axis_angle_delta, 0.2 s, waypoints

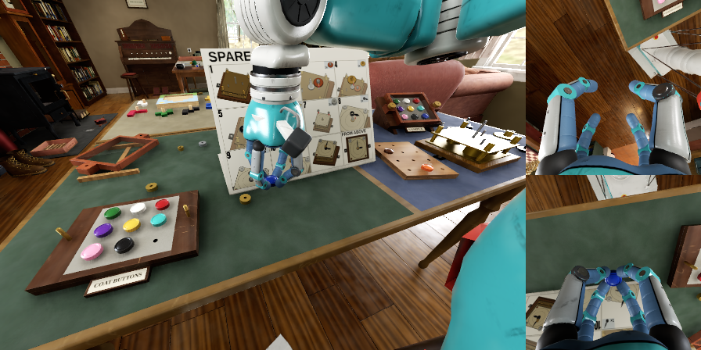R 323 -203 89, 0 0 -100, 94 33 0, 18, tips 0 -15 122, 15 0 123, 0 16 123, -16 0 122. L 375 333 336, 0 0 -100, 0 -100 0, 61, tips 0 37 123, 37 0 123, 0 -37 123, -37 0 123. Base. Head -37 37. Camera 146 -52 271, 64 -48 -60, -60 -80 0

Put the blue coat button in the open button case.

right position: 1.4 5.1 0.0; rotation: -0.33 -0.40 0.85 0.9; gripper: 0.3; thumb: 0.0 1.6 -0.9; index: -2.4 0.0 -1.5; middle: 0.0 -2.4 -1.4; ring: 2.3 0.0 -1.4
left position: 0.0 0.0 0.0; gripper: 6.2; thumb: 0.0 0.0 0.0; index: 0.0 0.0 0.0; middle: 0.0 -0.1 0.0; ring: 0.0 0.0 0.0
base: 0.0 0.0 0.0
head: 0.2 0.0
